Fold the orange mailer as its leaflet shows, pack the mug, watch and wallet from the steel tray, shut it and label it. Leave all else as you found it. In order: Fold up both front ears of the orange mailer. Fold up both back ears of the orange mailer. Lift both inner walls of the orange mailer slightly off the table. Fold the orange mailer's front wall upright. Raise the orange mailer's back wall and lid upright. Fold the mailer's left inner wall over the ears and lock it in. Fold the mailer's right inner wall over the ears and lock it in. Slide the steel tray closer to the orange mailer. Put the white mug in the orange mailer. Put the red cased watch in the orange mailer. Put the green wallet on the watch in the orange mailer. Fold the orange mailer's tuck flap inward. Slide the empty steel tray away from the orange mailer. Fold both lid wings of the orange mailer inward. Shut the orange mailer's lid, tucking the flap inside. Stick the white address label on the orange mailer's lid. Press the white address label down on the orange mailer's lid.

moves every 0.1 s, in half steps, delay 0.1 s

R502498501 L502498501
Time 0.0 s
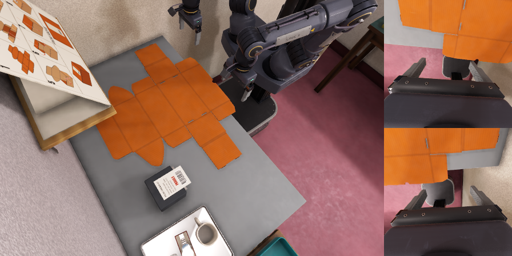C564 R505684461500600500441500581110e541597524 L549675380500600500442500581110e622597402

B504503500
B513510500
B524519499
B534527499
B542533499
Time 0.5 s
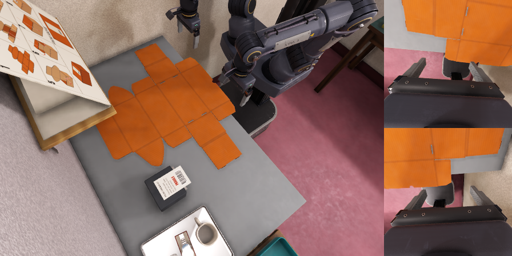C564 R501684450500600500442500581110e538597513 L546674369500600500442500581110e618597391

B545536499
B545535499
B540531500
B531524500
B520516499
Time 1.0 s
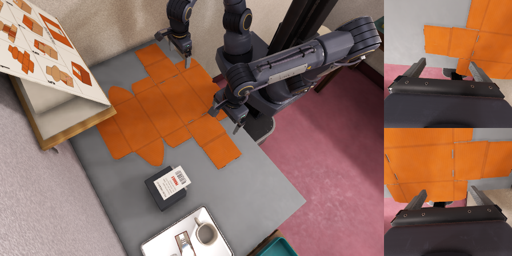C564 R493684422500600500442500581110e530597486 L537675342500600500442500581110e611597364

B508507499
hold
hold
hold
hold
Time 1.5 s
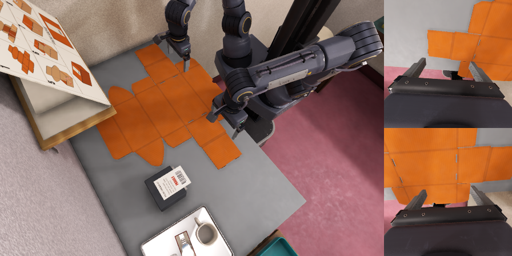C564 R493684421500600500442500581110e529597484 L537674340500600500442500581110e610597362

hold
hold
hold
R502504501 L502504501
R502516501e498518499 L502516501e498518499
R502532501e498536499 L502532501e498536499
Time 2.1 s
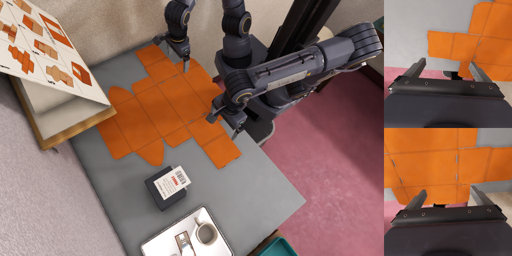C564 R493686420500600500442500581110e529598483 L537676340500600500442500581110e610598361

R502544501e498544499 L502544501e498544499
R502552501e498544496 L502552501e496544499
R502550501e498544496 L502548501e496544499
R502542501e498544499 L502542501e498544499
R502532501e502542501 L502532501e500542500
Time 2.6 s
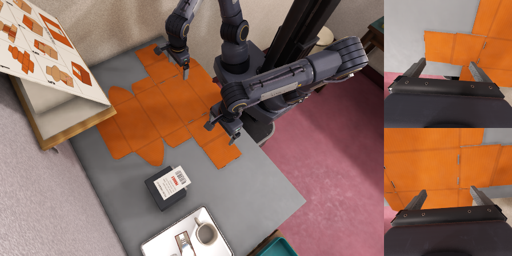C564 R493699420500600500442500581110e529610483 L537689340500600500442500581110e609610361

R502518501e503532502 L502518501e502534501
hold
hold
L502500501
hold
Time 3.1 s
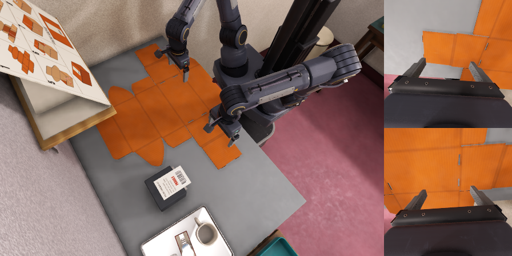C564 R493701420500600500442500581110e529614484 L537691340500600500442500581110e610614361

R502500501500500500460 L502500501500500500460
R503502531498500499460 L507508526502500501460
R506504574495502497460 L515520568503502502460
R509506605493502496500 L522526597504502505460
R509510612493502496460 L523530602504502505460
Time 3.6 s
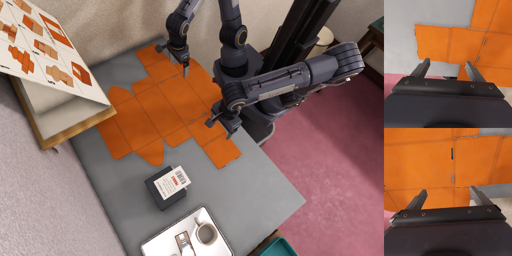C564 R494702434502600497443504582093e536613493 L539695352498600502443497582075e614613364

R507532589493502496460 L521532598505502503470
R504562565495504497466 L521534598506502502500
R504558537498502496500 L517550579505502503500
R503532517 L512574557505502503500
L507564529
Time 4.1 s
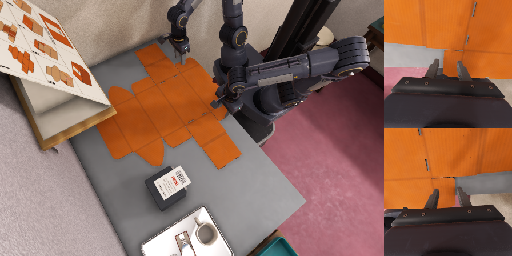C564 R495713449505600493444509582045e541613498 L544709374496600506444493583045e615612366

L505532511
L503506502502500501500
L503500499
hold
hold
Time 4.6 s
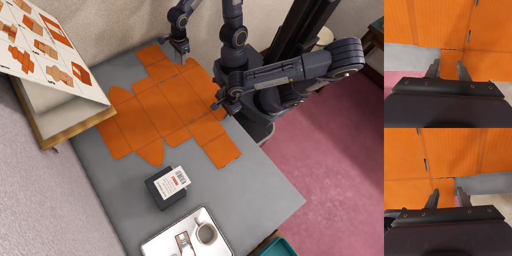C564 R495713449505600493444509583045e541613498 L544713375495600507445491583045e613612366

hold
hold
hold
R503498502 L503498502
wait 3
R503512499 L503512499497500498500
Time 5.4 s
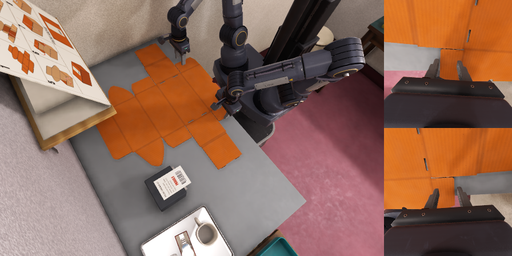C564 R495713449505600493444509583045e541613498 L544713376495600507445491583045e613612366

R504524501 L503526499492500494500
R504530501 L503532499490500493500
R504526498 L503530499492500494500
R508516491 L503518499494500498500
R512502486
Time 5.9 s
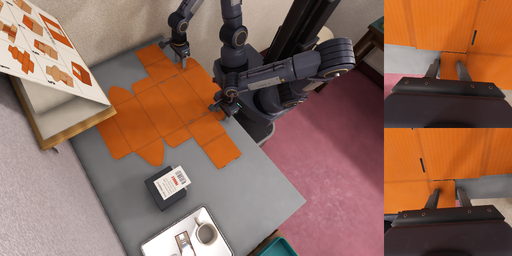C564 R496719448505600493444508583046e538613495 L545719375500600501444499583044e607613366

R512486486 L502506501498500499500
R511468488
R514456483
R518454476496500499500
R526456465491500496500
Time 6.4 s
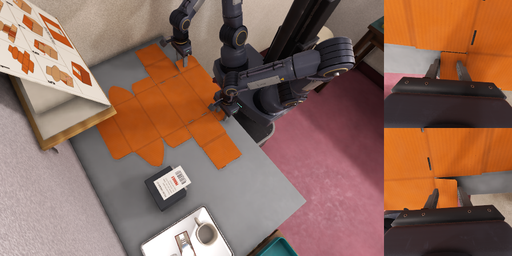C564 R498711446504600494445507583047e541612498 L545719375500600500444500583044e607613366

R533462455485500490500
R541476443478498485500
R547494433473498482500
R549522431472498481500
R544550438476498482500
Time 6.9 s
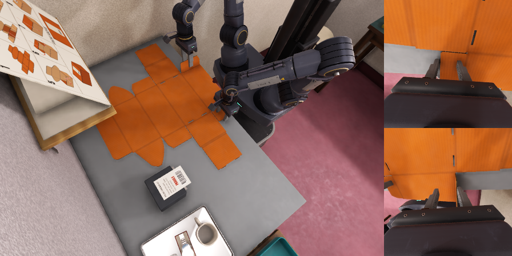C564 R507702432514597478446526581042e543612499 L545719375499600500444500583044e606613366

R532578456485498487500
R517590478 L503506502501500498500
R509552487 L503504499508500503500
R505518496 L502502501513500509500
L496500509
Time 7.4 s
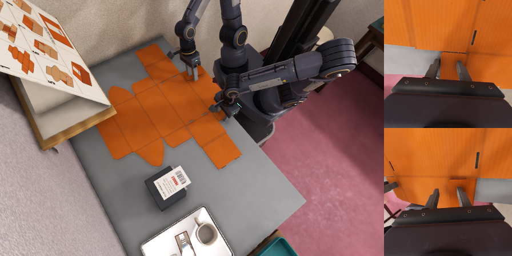C564 R511715426519594473447533578044e536613493 L545719375496600506444493583045e609613365

L492498516503500502500
L490486518
L492468516
R505508496497500498500 L488456521
R505508496 L482452527
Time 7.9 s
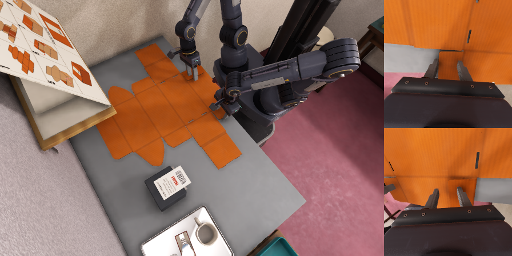C564 R511715426518595473447532578045e536613493 L544714377496600506444493583047e611613366

L474456538510500507500
L468460548517500511500
L460474560523500516500
L454496568527502518500
L454524568527502518500
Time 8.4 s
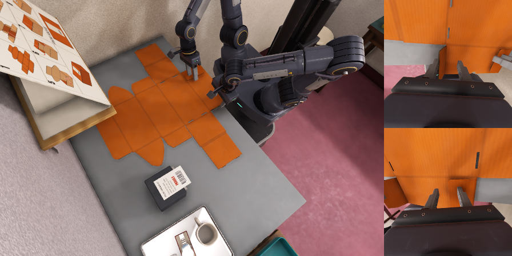C564 R511715426518595473447532578045e536613493 L536702389488598517445479581045e613612367

L460552560525502517500
L473576540517500511500
L488586518
L491544513
hold
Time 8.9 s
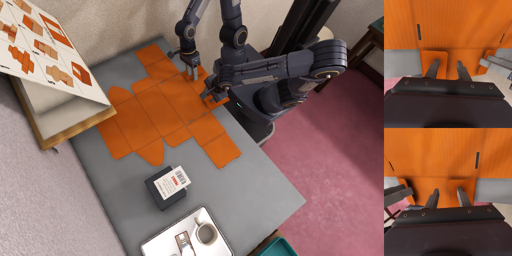C564 R511715426518594473447533578045e536613493 L529715399481594528447466578045e601614365

hold
L501506503
R504508493 L498510499
R500508478 L495510487
R494508462 L489510471
R489510452 L485510458
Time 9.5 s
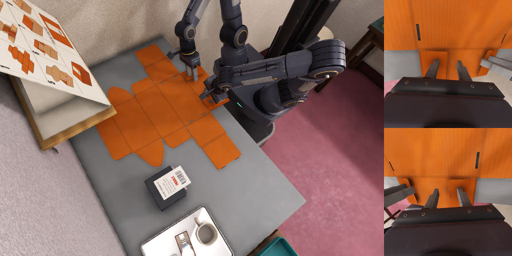C564 R510715423518595473447532579045e533613491 L528715396481594528447467578044e601615364

R490504454 L486506459
R491484474 L494484469
R491460496 L505460479500500500500
R485448522501500503500 L517448475496500499500
R478452536507500507500 L525454466491500496500
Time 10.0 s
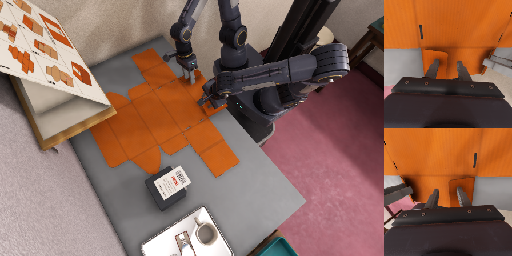C564 R506709419518595473447533578045e534613491 L528709387482595527447468578045e606614363

R471470546515500510500 L532470456485500490500
R463486545518500512500 L527486449482500488500
R442498519515500510500 L498500438485500490500
R421506492508500506500 L465506426492500494500
R409512477505500503500 L447510421494500494500
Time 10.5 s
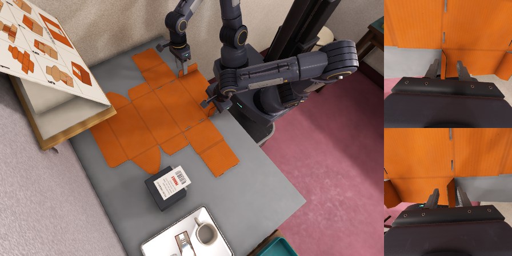C564 R492705426511598485445519582045e532614489 L529705372490598515445481582045e606614363

R409510475505500503500 L445510424495500497500
R412508477506500506500 L447510425494500498500
R412508477506500506500 L448508424494500498500
R412510477505500503500 L447510425495498497500
R411512474504500505500 L445512427495498497500
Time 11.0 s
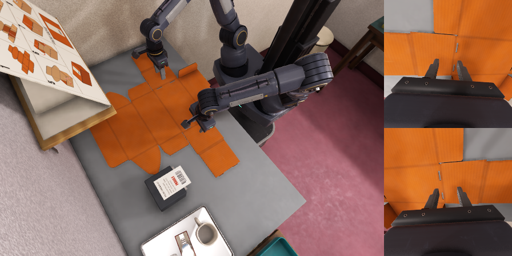C564 R467708420508599490445513582045e516620475 L513708351493599511444487582045e590622357

R416520467504500505500 L441520434494500498500
R430526465504500505500 L442526446494500498500
R456520475 L462520467
hold
hold
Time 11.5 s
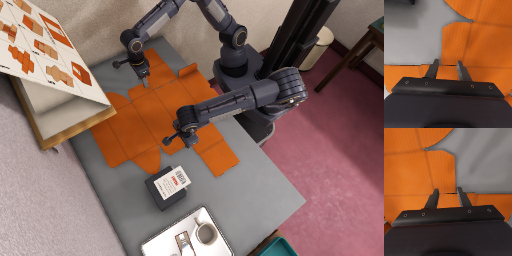C564 R452713413505600493444509583045e506628465 L502713340495600508444491582045e577630354

hold
R502512501505500503500 L500512500
R502526501508500506500 L500526500
R502532501510500507500 L502530501
R502530501508500506500 L501528506
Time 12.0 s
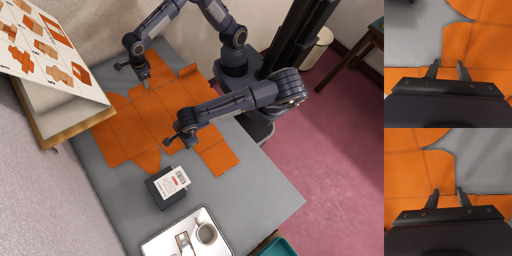C564 R452718413502600498444503583045e506629462 L502717340495600508444491582045e576631353

R502518501505500503500 L496516509
L492502516
L490486518500502500500
L491468513
L488456518
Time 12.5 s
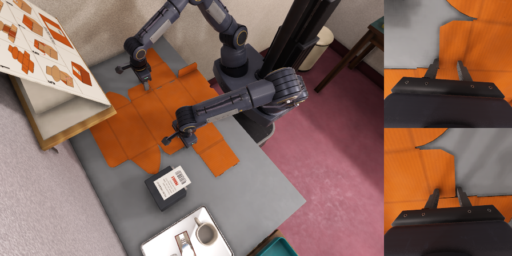C564 R452719414500600500444500583044e506629461 L501716342496600506444492583046e575631354

L485454526503500502500
L477452538508500506500
L471458546515500510500
L463472559519500515500
L457492567523502516500
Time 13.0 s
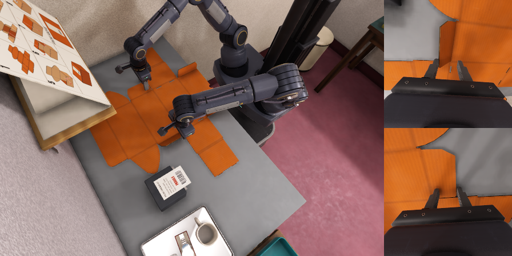C564 R452719414500600500444500583044e506629461 L496704349491599513444484581047e576629356

L454518572527502518500
L459550564526502515500
L474580543516502508500
L489592519
R503504499493500496500 L493552514
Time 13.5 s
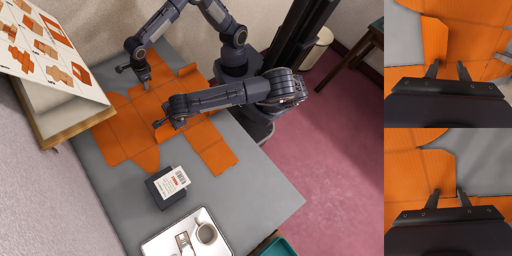C564 R452719414500600499444501583044e506629462 L486714363482594528447466578045e571634355

R504502498487500491500 L498518506
R509500490488500492500 L501510503
R514498483
R514486483
R515468481
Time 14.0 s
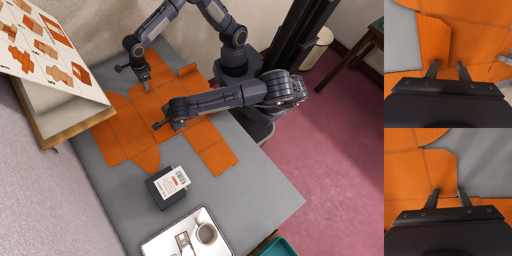C564 R453718413504600494445507583047e505629463 L486715363482594527447467578045e571635355

R517454478
R522452471
R528454461490498493500
R538460451483498489500
R546476439478498485500
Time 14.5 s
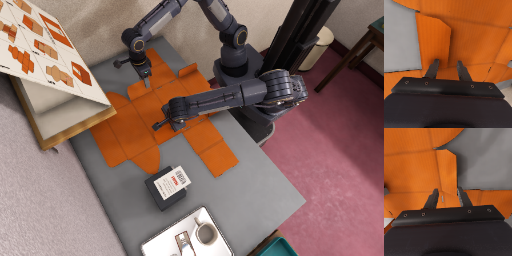C564 R456706407506599490445512583047e508626464 L486715363481595527447467578045e571635355

R551494431473498482500
R551524431475498480500
R545552441478498483500
R530576462486498488500
R516582484
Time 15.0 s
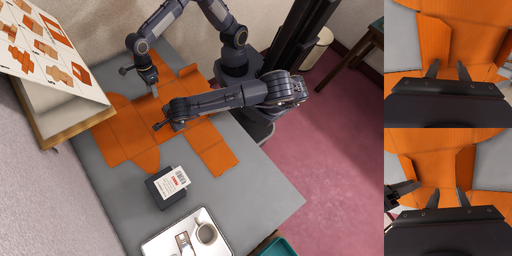C564 R467710391518595474447532579045e506629462 L486715363481594527447467578045e571635354

R512540486
hold
hold
R495472511 L508474496
R484444528500500500500 L518444481500500500500
